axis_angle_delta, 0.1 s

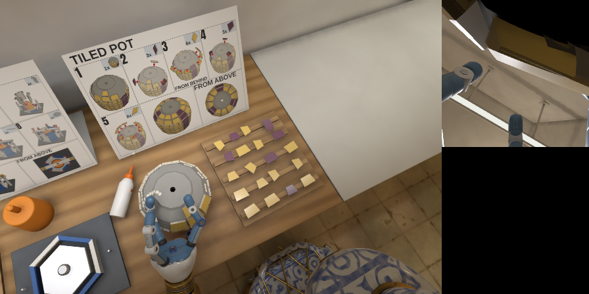R 477 356 199, 80 -19 57, 18 98 7, 78, tips 0 -47 147, 41 24 146, -40 24 146. Base. Camera 354 325 713, 34 -22 -91, -44 -90 5

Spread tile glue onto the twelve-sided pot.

position: -0.8 0.4 1.6; rotation: 0.16 0.99 -0.04 5.0; gripper: 8.0; thumb: 0.0 -0.1 0.0; index: 0.1 0.0 0.0; middle: -0.1 0.1 0.0
base: 0.0 0.0 0.0
